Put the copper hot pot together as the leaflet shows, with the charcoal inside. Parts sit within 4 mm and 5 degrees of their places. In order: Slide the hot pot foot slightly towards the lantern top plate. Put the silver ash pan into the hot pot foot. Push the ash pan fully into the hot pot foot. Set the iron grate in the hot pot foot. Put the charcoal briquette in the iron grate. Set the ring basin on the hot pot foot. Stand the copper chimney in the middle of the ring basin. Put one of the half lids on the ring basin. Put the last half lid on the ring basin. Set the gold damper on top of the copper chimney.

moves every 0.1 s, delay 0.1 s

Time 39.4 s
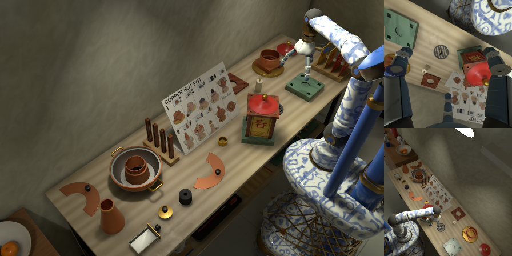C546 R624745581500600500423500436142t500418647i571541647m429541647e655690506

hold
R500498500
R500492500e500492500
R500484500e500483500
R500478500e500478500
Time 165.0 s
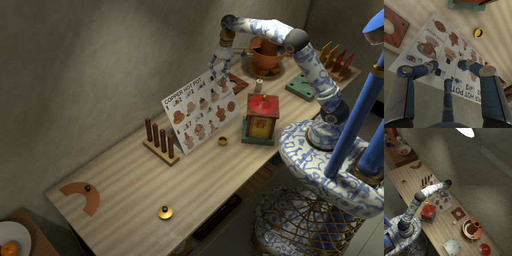C546 R534760589491599488443486419044t500470646i526515646m474515646e598685541

B500559500
B500559500
B500559500
B500558501
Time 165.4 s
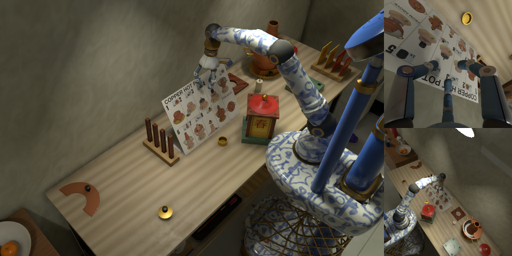C546 R514760569491599489443486419044t500470646i526515646m474515646e580685523

B500558501
B500558500
B500558500
B500556500
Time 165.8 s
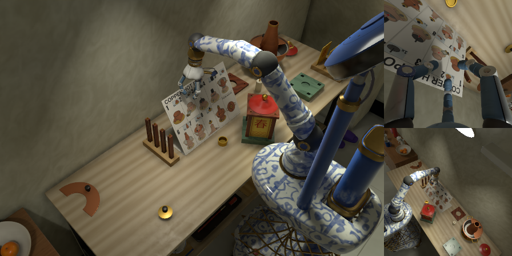C546 R496760551491599489443486419044t500470646i526515646m474515646e563685506

B500554500
B500553500
B500551500
B500549500
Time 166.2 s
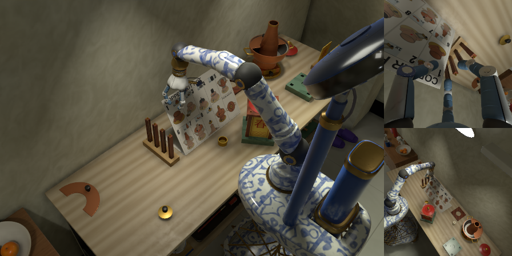C546 R480760535491599489443486419044t500470646i526515646m474515646e546685489

B500546500
B500544500
B500542500
B500540500
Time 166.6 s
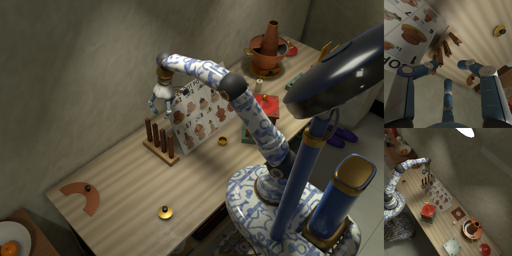C546 R466760521491599488443486419044t500470646i526515646m474515646e532685475

B500536501
B500533501
B500530500
B500526500
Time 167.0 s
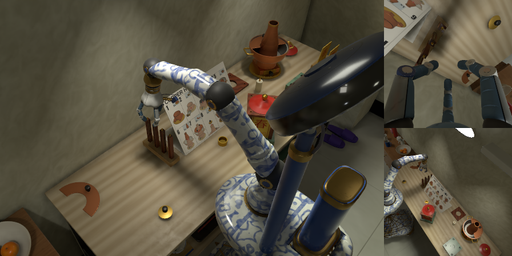C546 R455760510491599489443486419044t500470646i526515646m474515646e521685464

B500523500
B500520500
B500517500
B500512500
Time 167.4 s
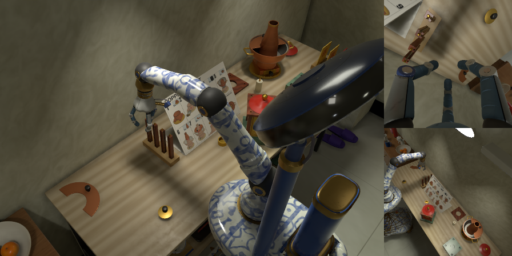C546 R449760504491599489443486419044t500470646i526515646m474515646e514685457

B500508500
B500505500
B501503500
B508504500
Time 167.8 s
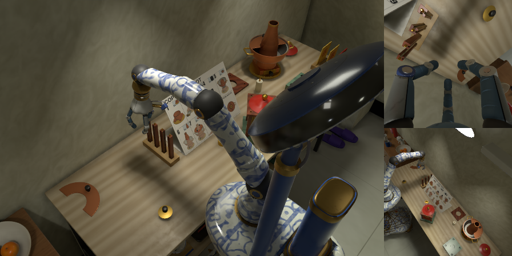C546 R446760501491599489443486419044t500470646i526515646m474515646e511685454

B518509501
B527513501
B531515501
B528514501
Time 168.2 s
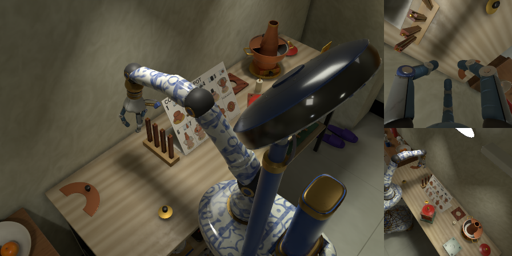C546 R437760504491599489443486419044t500470646i526515646m474515646e504685456

B521511501
B510505500
hold
hold
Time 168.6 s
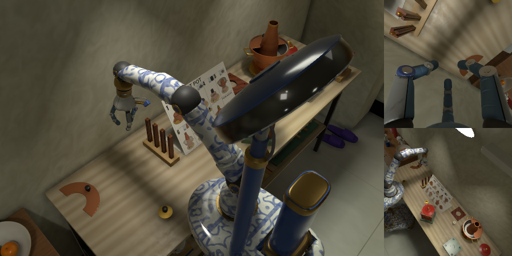C546 R429760506492599488443486419044t500470646i526515646m474515646e494685459

hold
hold
hold
hold
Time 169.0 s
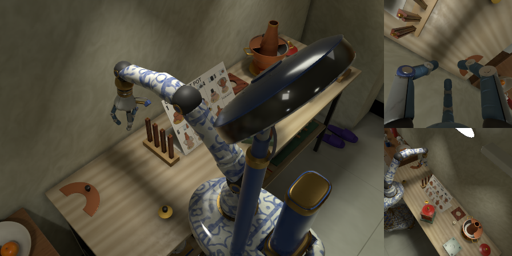C546 R430760506491599488443486419044t500470646i526515646m474515646e495685459

R495505496499502500500
R488512491499504500500
R480521485498507500500
R474528479497510500500
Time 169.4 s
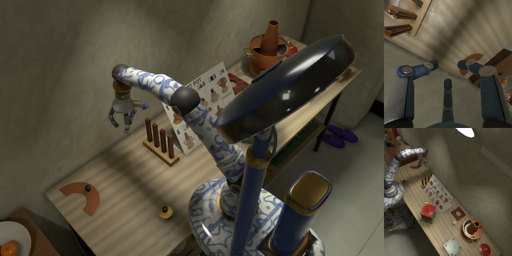C546 R426763504491599488440485421044t500470646i526515646m474515646e493686459

R468532476497513501500
R465535473497514501500
R465536472496513500500
R465536473496513500500
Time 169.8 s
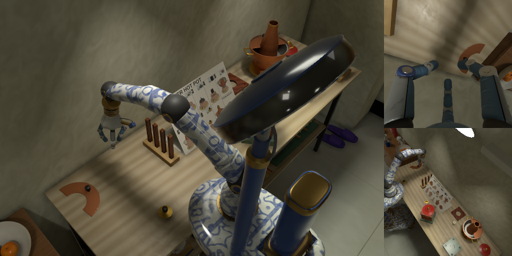C546 R413778493488598485427481434044t500470646i526515646m474515646e485692457

R464537473496513501500
R464536473496513501500
R465537473496514500500
R466537474496513500500
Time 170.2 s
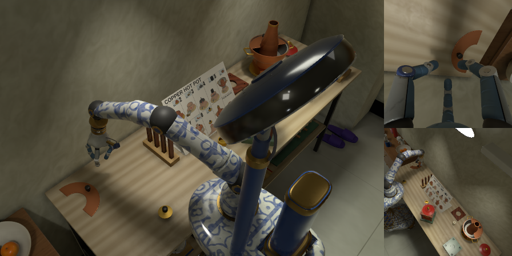C546 R397793482486597481416478451044t500470646i526515646m474515646e475704456

R470537477497510501500
R476536481497508501500e483533493
R484529487498505501500
R491520493
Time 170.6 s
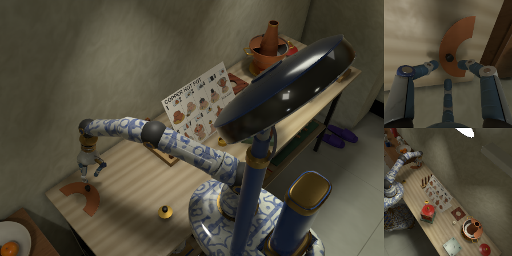C546 R387807473484596479410477463044t500470646i526515646m474515646e466719453

R497509497500501501500
R499503499
hold
hold
R500507498t500502500i499499500m502499500
